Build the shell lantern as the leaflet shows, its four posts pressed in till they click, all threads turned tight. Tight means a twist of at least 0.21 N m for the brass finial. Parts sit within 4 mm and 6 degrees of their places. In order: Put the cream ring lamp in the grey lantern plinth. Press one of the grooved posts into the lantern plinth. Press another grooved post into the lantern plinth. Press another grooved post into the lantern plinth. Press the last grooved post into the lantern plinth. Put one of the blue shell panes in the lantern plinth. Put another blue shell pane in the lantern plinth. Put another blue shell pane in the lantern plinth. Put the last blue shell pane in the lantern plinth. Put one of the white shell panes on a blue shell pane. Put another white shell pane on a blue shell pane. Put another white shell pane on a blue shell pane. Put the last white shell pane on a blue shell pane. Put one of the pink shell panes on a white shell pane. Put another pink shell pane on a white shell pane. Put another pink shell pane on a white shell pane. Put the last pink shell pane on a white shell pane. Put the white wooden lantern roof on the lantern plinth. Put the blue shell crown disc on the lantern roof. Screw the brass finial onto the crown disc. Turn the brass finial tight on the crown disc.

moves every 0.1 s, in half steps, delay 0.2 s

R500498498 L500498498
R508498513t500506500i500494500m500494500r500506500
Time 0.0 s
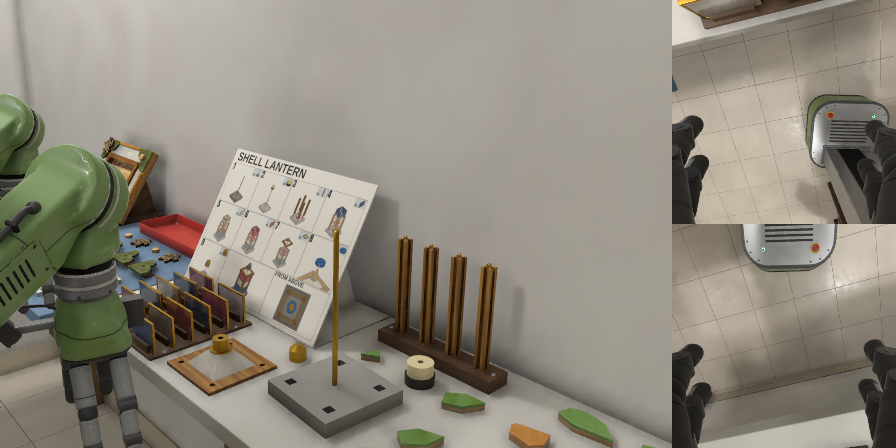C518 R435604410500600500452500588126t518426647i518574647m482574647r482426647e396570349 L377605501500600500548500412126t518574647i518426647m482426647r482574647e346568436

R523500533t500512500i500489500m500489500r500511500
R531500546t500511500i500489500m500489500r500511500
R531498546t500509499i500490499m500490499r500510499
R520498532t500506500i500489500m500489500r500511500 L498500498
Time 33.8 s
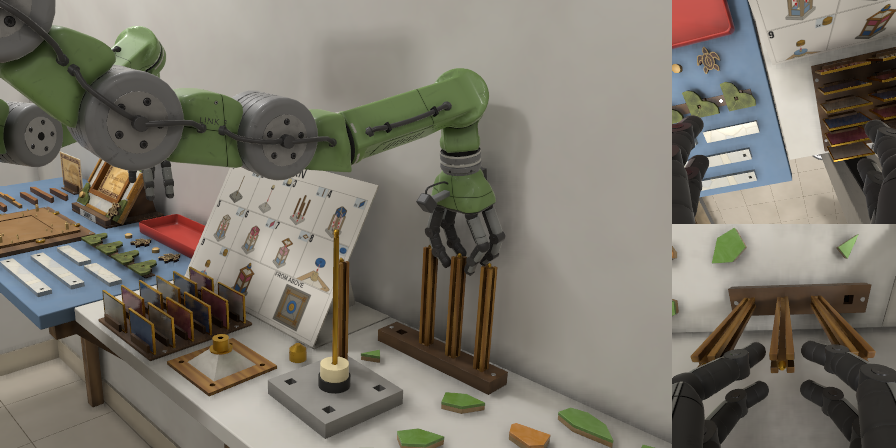C518 R548592504513599511433500574028t519478646i518522647m482522646r482478646e476535454 L406583579500600500548500412126t518574647i518426647m482426647r482574647e374547513

hold
Rt500502500i500497499m500498500r500502500
Rt500508500i500491499m500493500r500507500
Rt500504500i500497499m500498500r500503500
Rt500508497i500487496m500487496r500513496
Rt500501500i500499500m500499500r500501500
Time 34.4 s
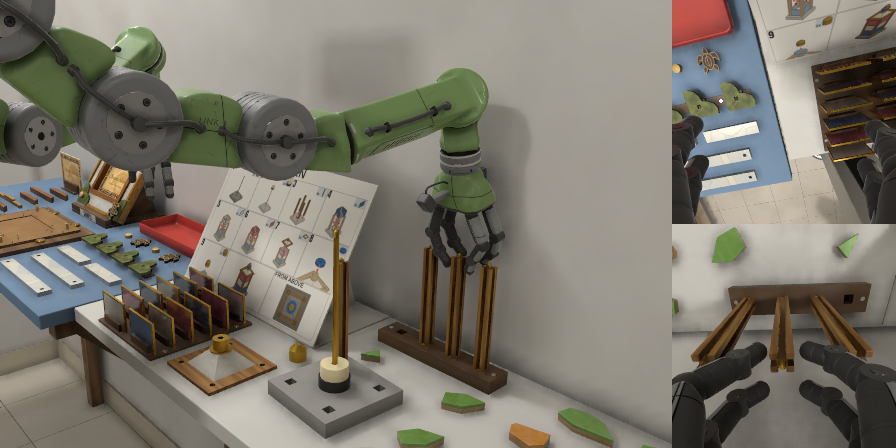C518 R548592504513598512433500574019t519483646i518517646m482518646r482482646e475535454 L406583579500600500548500412126t518574647i518426647m482426647r482574647e374547513

Rt500498501i500503501m500497501r500503501
Rm500500502r500500502
Rm500497501r500503501
Rt500512495i500483494m500485493r500515493
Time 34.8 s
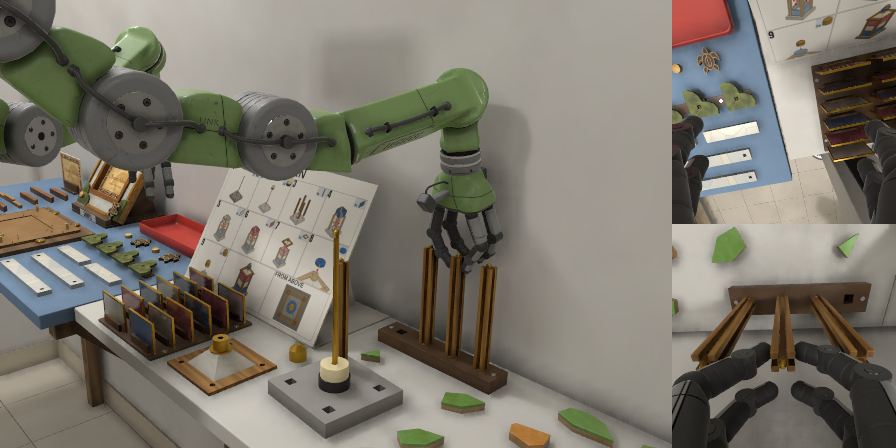C518 R548592504513598512433500574019t519483647i518517646m482514646r482487646e475535454 L406583579500600500548500412126t518574647i518426647m482426647r482574647e374547513

Rt500503500i500499500m500498500r500502500
Rt500501500i500499500m500499500r500501500
Rt500513494i500482492m500484492r500516492
Rt500525487i500465480m500468479r500532479
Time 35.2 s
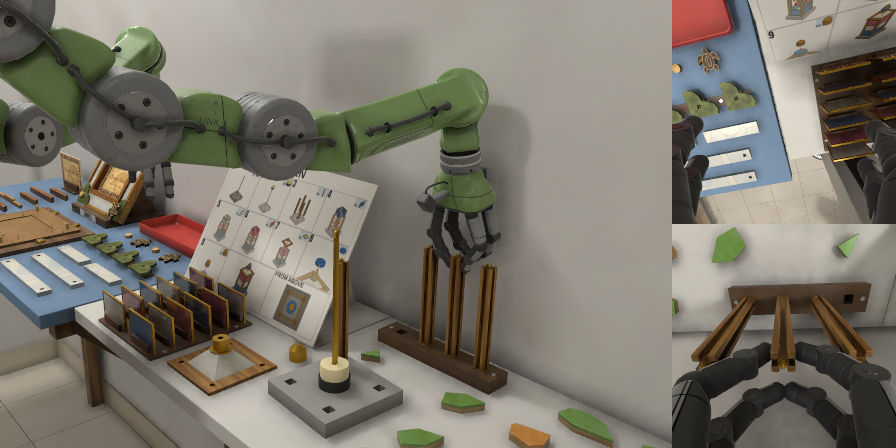C518 R548592504513598512433500574015t519485646i518515646m482508645r482492645e475535454 L406583579500600500548500412126t518574647i518426647m482426647r482574647e374547513

Rt500530482i500459472m500463472r500537472
Ri500460473
R497486496i500460473m500464473
R497474496
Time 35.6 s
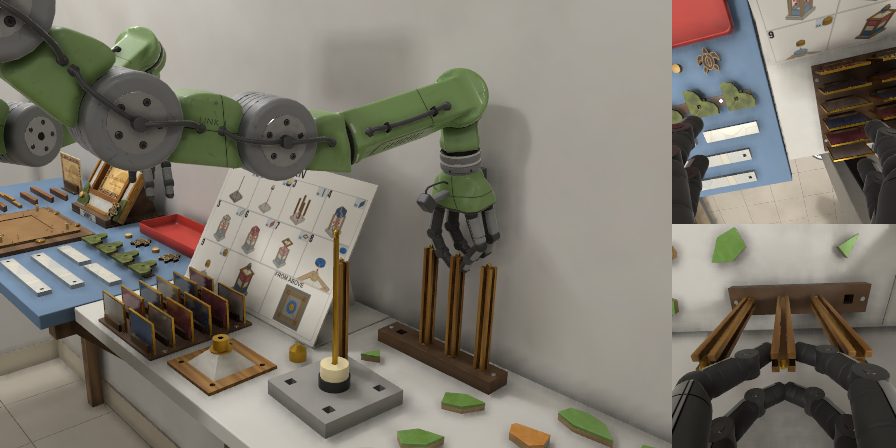C518 R548592504513598512433500574010t519487645i518513645m482505643r482496643e475535454 L406583579500600500548500412126t518574647i518426647m482426647r482574647e374547513

R498472498
R497476496
R493480495
R488484489
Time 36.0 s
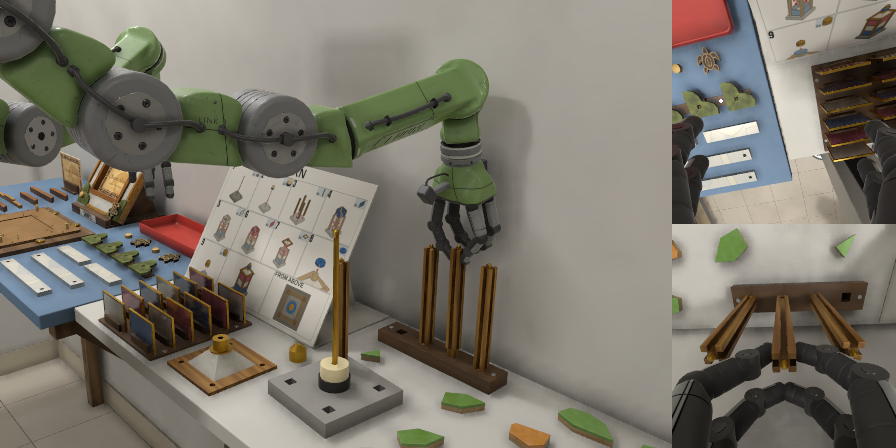C518 R548587504513598512433500574010t519488645i518513645m482505643r482495643e476534454 L406583579500600500548500412126t518574647i518426647m482426647r482574647e374547513

R477492481
R465494468500502500500
R449496454500504500500
R436494444500506500500
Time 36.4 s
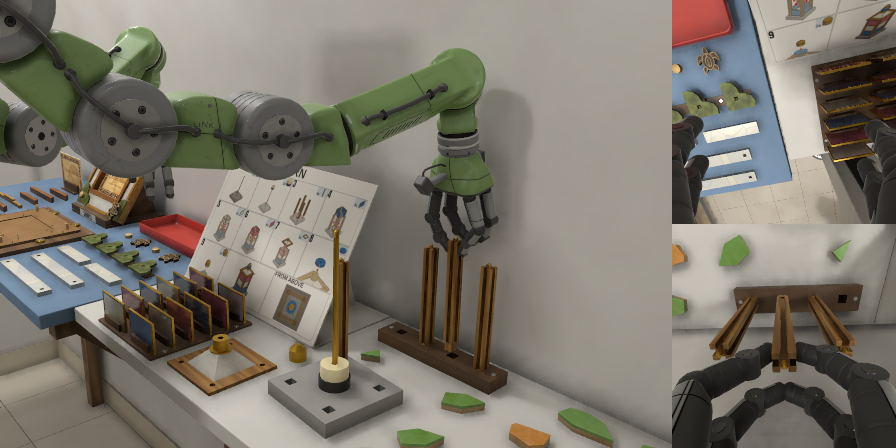C518 R544585500513598512433500574010t519488645i518513645m482505643r482495643e472538451 L406583579500600500548500412126t518574647i518426647m482426647r482574647e374547513

R427496437500506502500
R424496434500506502500
R427496435498506502500
R431496441498504502500
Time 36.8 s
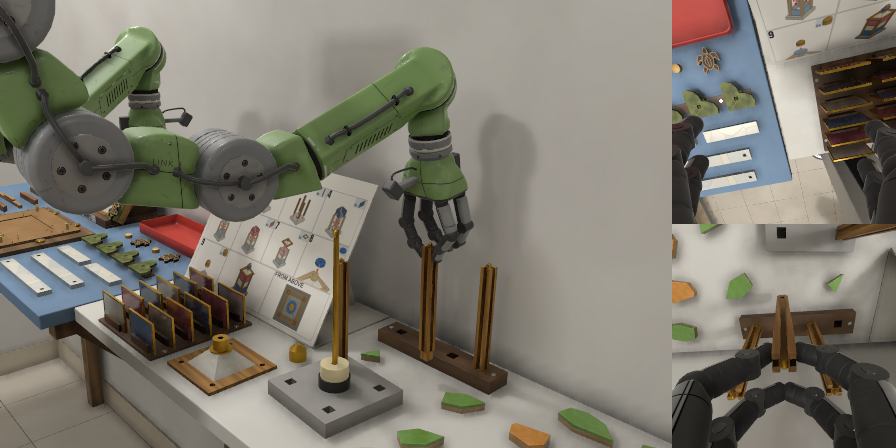C518 R530584488514598512436500577010t519488645i518513645m482505643r482495643e459549442 L406583579500600500548500412126t518574647i518426647m482426647r482574647e374547513

R445498453498504502500
R461502465
R477510479
R488516489
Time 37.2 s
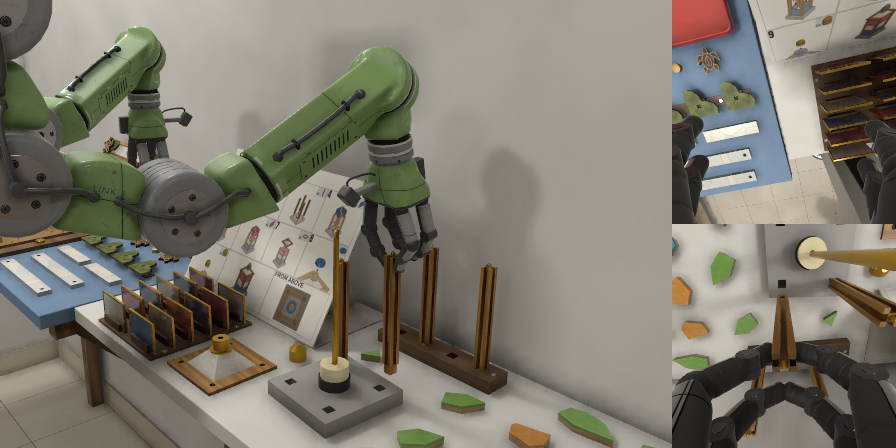C518 R518584478515598511439500579010t519488645i518513645m482505643r482495643e449554434 L406583579500600500548500412126t518574647i518426647m482426647r482574647e374547513

R495512495
hold
hold
hold
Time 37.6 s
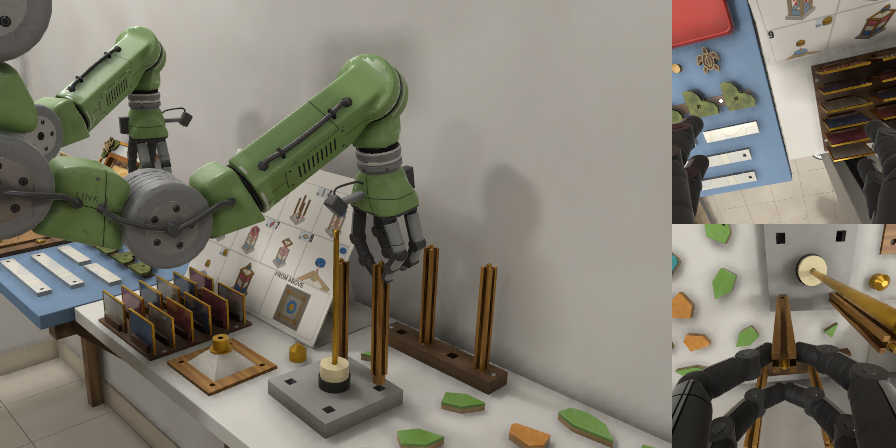C518 R517586477514598511439500579010t519488645i518513645m482505643r482495643e448555433 L406583579500600500548500412126t518574647i518426647m482426647r482574647e374547513

R500502500
R502504502502500500500
R502504500
R502504498
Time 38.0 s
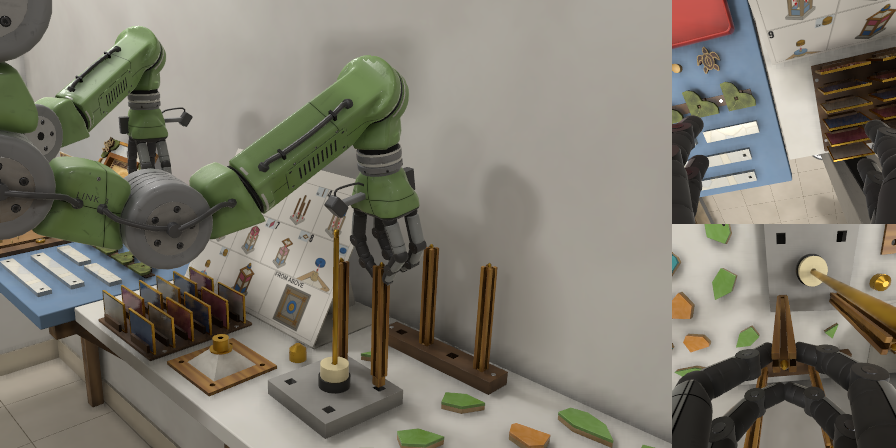C518 R517587477514598511439499579010t519488645i518513645m482505643r482495643e448555433 L406583579500600500548500412126t518574647i518426647m482426647r482574647e374547513

R500506498
R498508498
R498510498
R498510498
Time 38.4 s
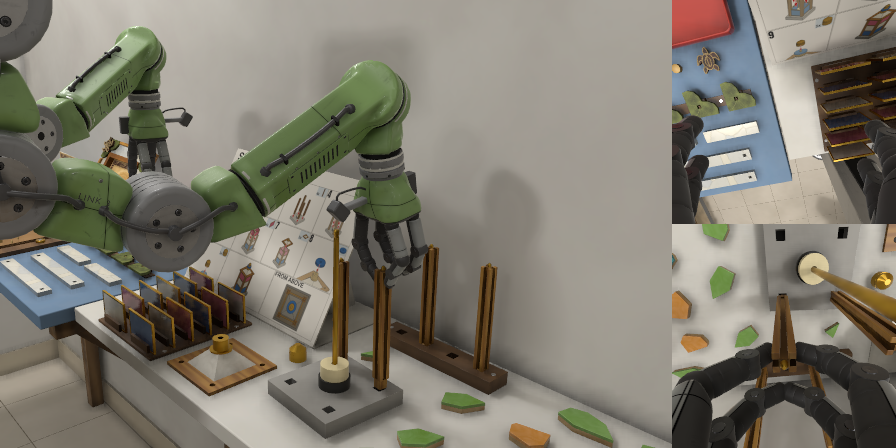C518 R517588477514598512439499579010t519488645i518513645m482505643r482495643e448556433 L406583579500600500548500412126t518574647i518426647m482426647r482574647e374547513

hold
hold
hold
R498508498
R498516498
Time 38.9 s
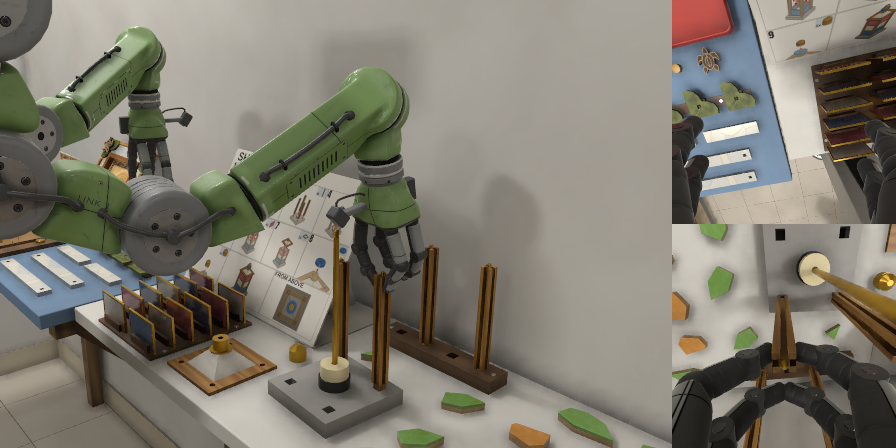C518 R517590477514598512439499579010t519488645i518513645m482505643r482495643e447557433 L406583579500600500548500412126t518574647i518426647m482426647r482574647e374547513

R500518498
R500516498
R497522496
R497526496
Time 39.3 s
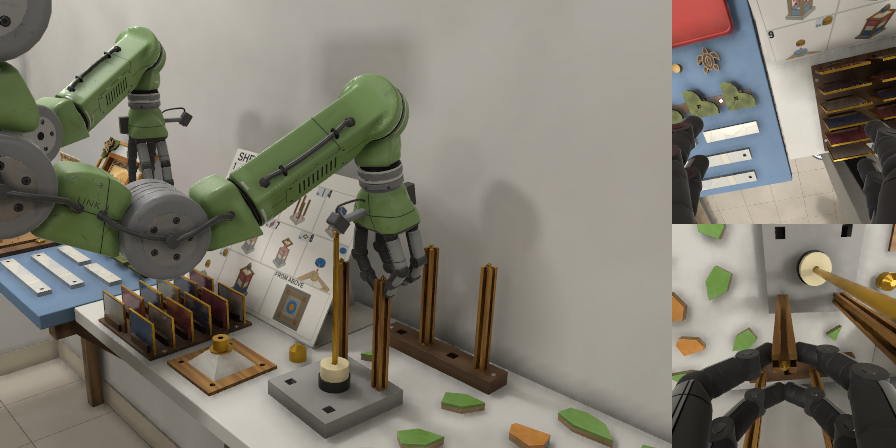C518 R518592478514598512439499579010t519488645i518514645m482505643r482495643e447558433 L405583579500600500548500412126t518574647i518426647m482426647r482574647e374547513

R497528496
R497528496
R497528496
hold
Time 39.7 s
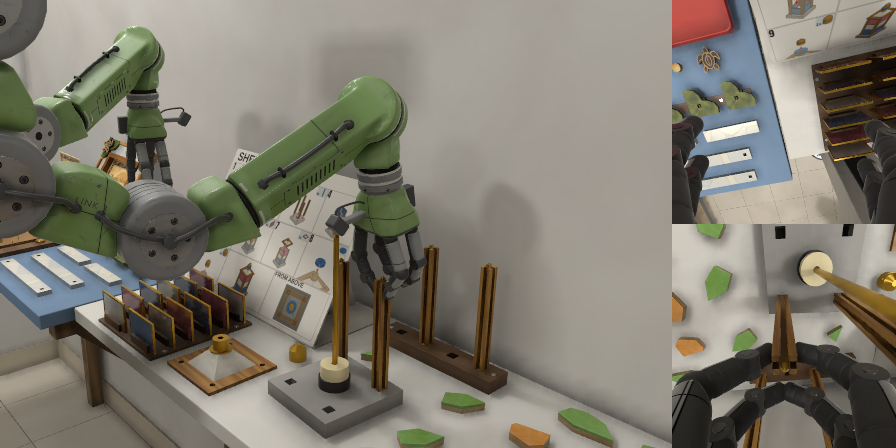C518 R517592477514598512439500579009t518488644i518513644m482505643r482495643e447558433 L405583579500600500548500412126t518574647i518426647m482426647r482574647e375547513

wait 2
R497516496
R497508496
R498500498
R498492498
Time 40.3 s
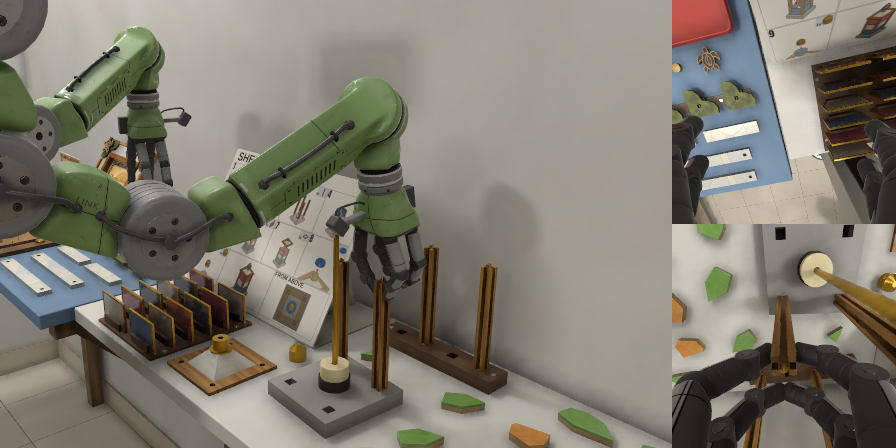C518 R517592477514598511439499579010t518488644i518513644m482505643r482495643e447558433 L406583579500600500548500412126t518574647i518426647m482426647r482574647e375547513

R498492498
hold
hold
Rt500515493i500478489m500480489r500520489
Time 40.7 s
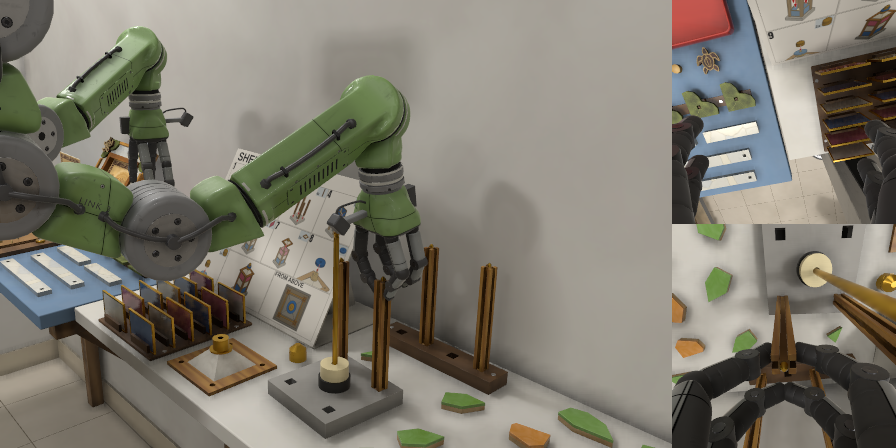C518 R517592477514598511439499579010t519487645i518513645m482505643r482495643e447558433 L406583579500600500548500412126t518574647i518426647m482426647r482574647e374547513

Rt500501500i500499500m500499500r500501500
Rt500499500i500501500m500501500r500499500
Rt500499500i500501500r500499500
Rt500499499i500501499m500501499r500499499
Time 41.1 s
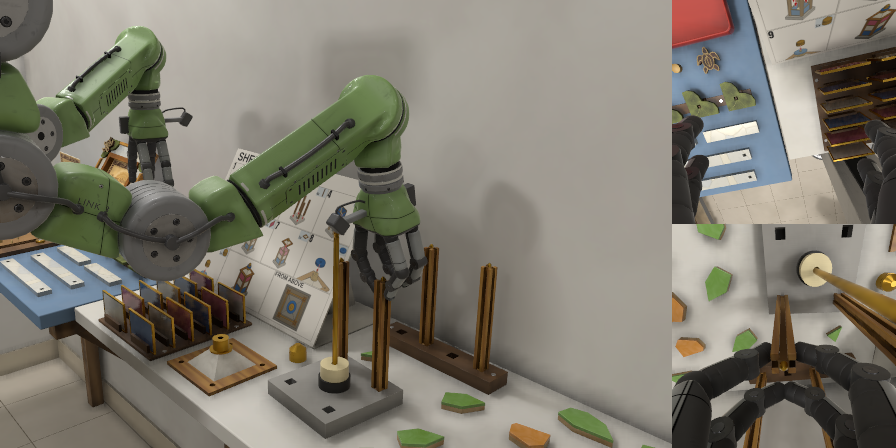C518 R517592477514598512439499579015t519485646i518516646m482507644r482493644e447558433 L406583579500600500548500412126t518574647i518426647m482426647r482574647e374547513

Rt500498499i500501499m500502499r500498499
Rt500494500i500506500m500511501r500489501
Rt500492501i500507501m500512502r500488502
Rt500495501i500505501m500511502r500489502
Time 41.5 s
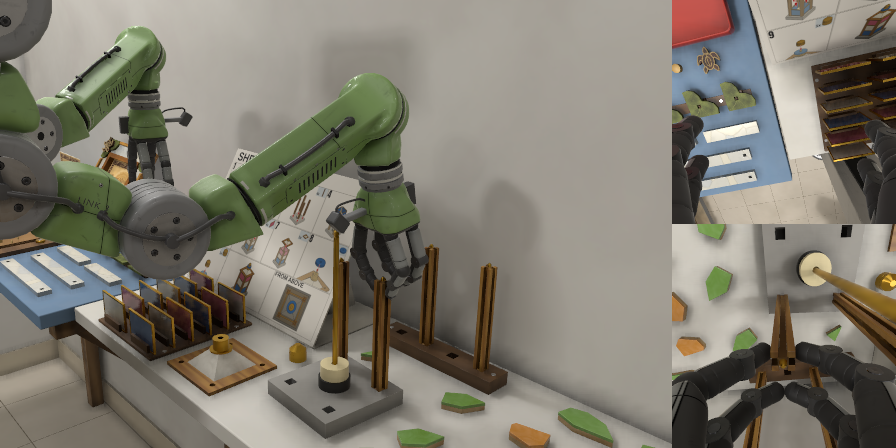C518 R518591477514598512439499579020t519482645i518517645m482510644r482490644e447558433 L406583579500600500548500412126t518574647i518426647m482426647r482574647e374547513

Rt500499501i500502501
R497486496i500500501r500496501
R497466496m500502501
R500456500
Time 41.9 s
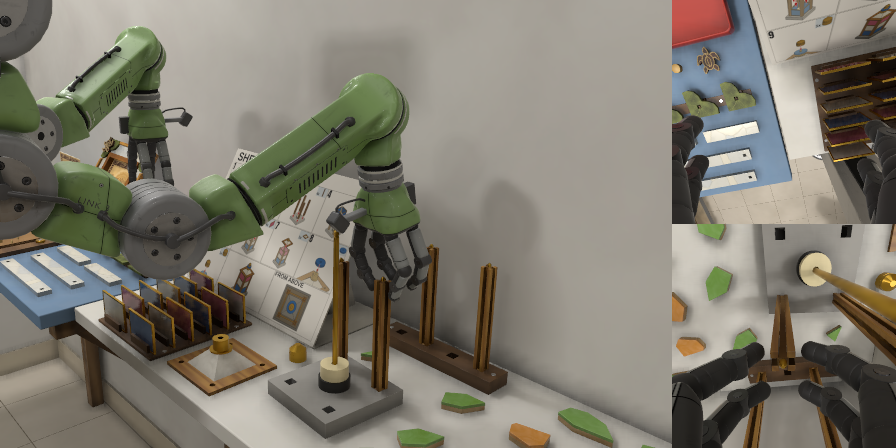C518 R517590477514598512439499579029t519478646i518522646m482521646r482479646e447558433 L406583579500600500548500412126t518574647i518426647m482426647r482574647e374547513

R503460504
R508472515
R516486530500498500500
R529494551500496500500
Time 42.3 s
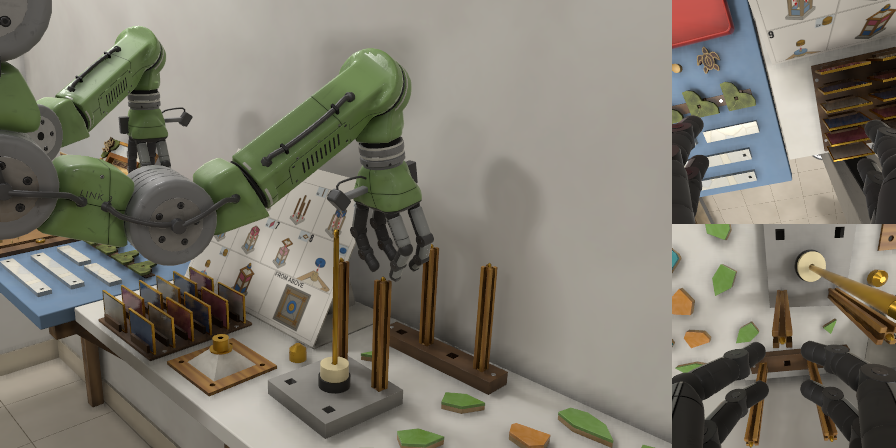C518 R518583479514598512439499579028t519478646i518522647m482522647r482478646e450553435 L406583579500600500548500412126t518574647i518426647m482426647r482574647e374547513

R540498571500494500500
R550498584500494500500
R553496592
R550496588502496498500
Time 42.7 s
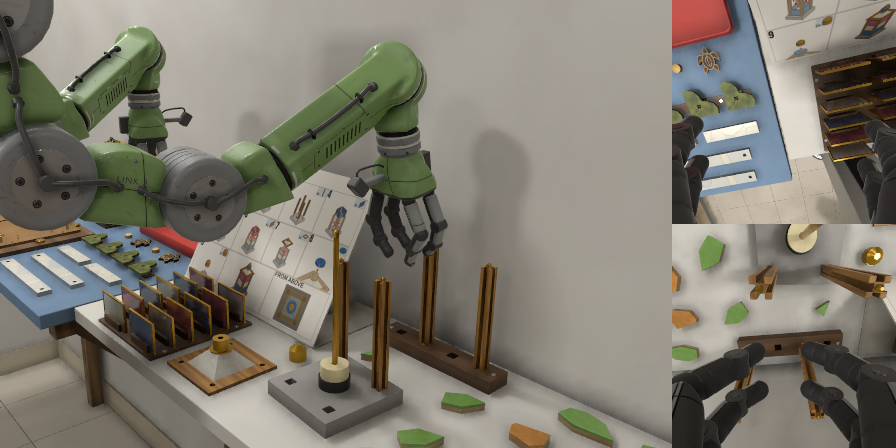C518 R528582495512599511436499576028t519478646i518522647m482522647r482478646e459548444 L406583579500600500548500412126t518574647i518426647m482426647r482574647e374547513

R543496581502494498500
R535498566
R525502547502498498500
R516514526502498498500
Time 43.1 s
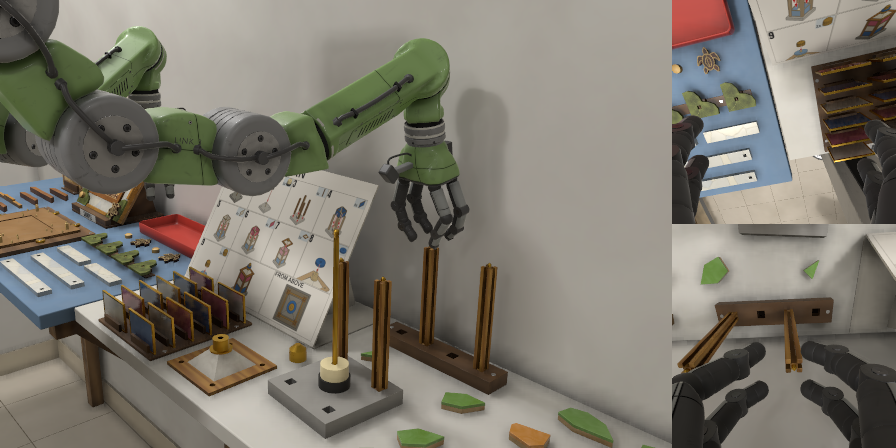C518 R537582511512599511433500575028t519478646i518522647m482522647r482478646e469537456 L406583579500600500548500412126t518574647i518426647m482426647r482574647e374547513

R508524511
R502536502
R500542498
R497534496502500498500
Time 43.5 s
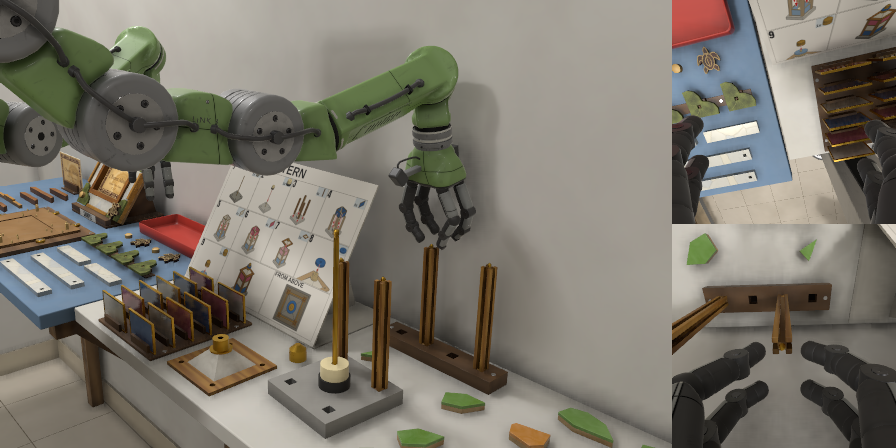C518 R538587514512599511433500574028t519478646i518522647m482522647r482478646e471536459 L406583579500600500548500412126t518574647i518426647m482426647r482574647e374547513

R497516496
hold
hold
hold
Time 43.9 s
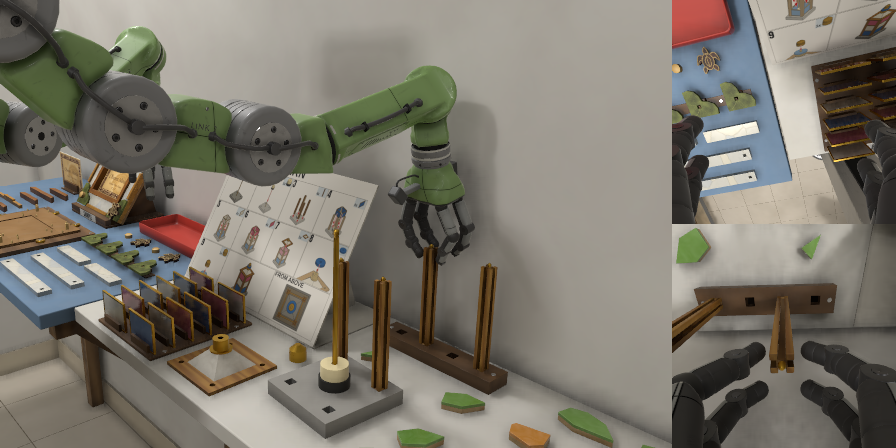C518 R538592514513598512433500574028t519478646i518522647m482522647r482478646e470538458 L406583579500600500548500412126t518574647i518426647m482426647r482574647e374547513

hold
Rt500505500i500494500m500494500r500505500
Rt500511500i500489500m500489500r500511500
Rt500504499i500494498m500493498r500506498
Rt500514494i500479491m500479491r500521491
Rt500523488i500467481m500468482r500532482
Rt500528485i500463477m500467479r500533479
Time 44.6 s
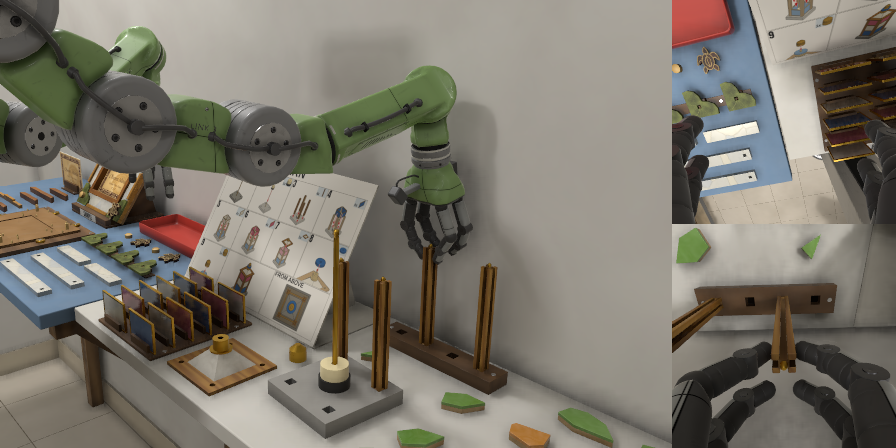C518 R539592514513598512433500574013t519485646i518514645m482510644r482489644e470538458 L406583579500600500548500412126t518574647i518426647m482426647r482574647e374547513

R498492498i500463477r500528482
R498478498t500525487i500465480m500475484r500526485
R500470498t500518492i500473487m500482491r500518491
R497472496t500513495i500481492m500489496r500511496
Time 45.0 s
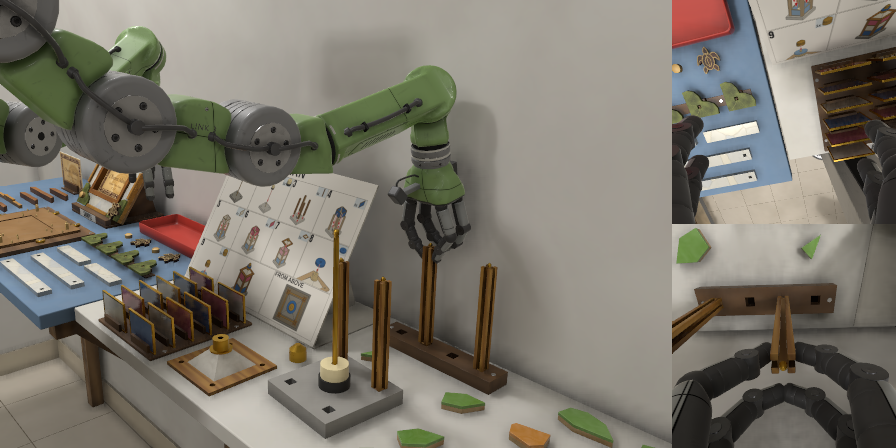C518 R538591514513598512433500574010t519487645i518513645m482505642r482495642e470538458 L406583579500600500548500412126t518574647i518426647m482426647r482574647e374547513

R493478495m500489495r500511495
R485484494i500480491
R468490490
R448492487500502500500
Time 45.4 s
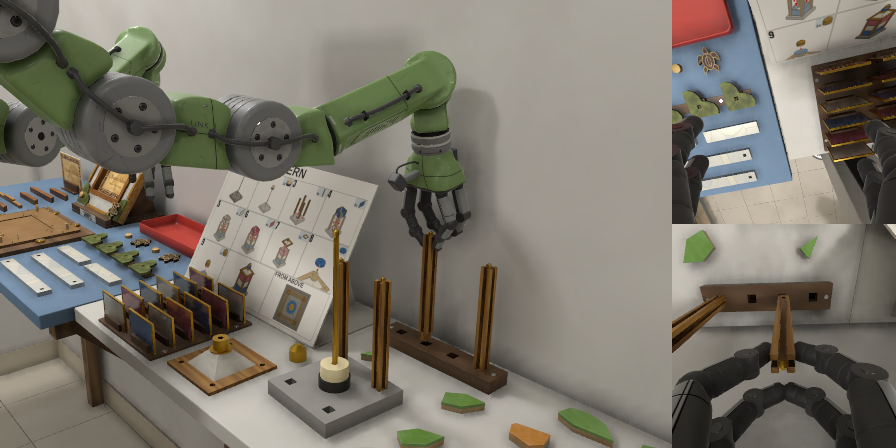C518 R537586514513598512433500574012t519486646i518513646m482505643r482494643e470537458 L406583579500600500548500412126t518574647i518426647m482426647r482574647e374547513

R425496482t500516493i500478490m500486493r500514493
R404496477500502500500t500519491i500474487m500482490r500518490
R392496474500502502500t500522488i500470483m500478486r500522486
R387496473498504502500t500525486i500466480m500474483r500526483
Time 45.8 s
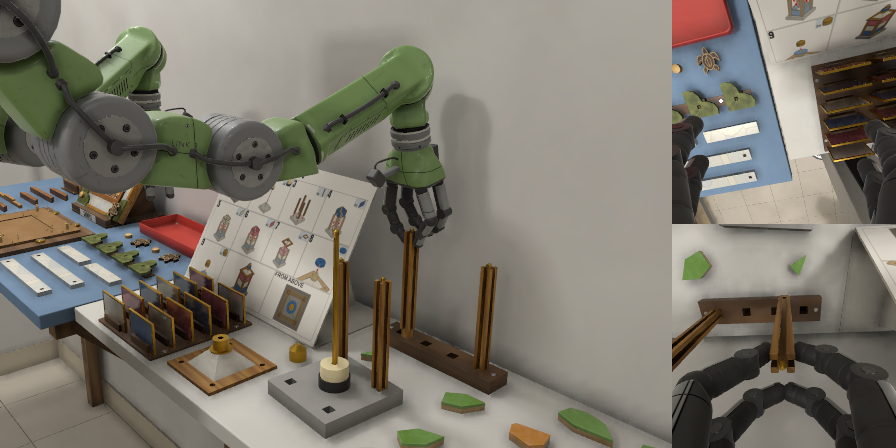C518 R526585512514598512433500575011t519486646i518513646m482505643r482495643e459547453 L406583579500600500548500412126t518574647i518426647m482426647r482574647e374547513

R387498471t500527484i500462476m500471480r500529480
R389498471498504502500t500529482i500459472m500468476r500532477
R392498464
R397498453498504502500
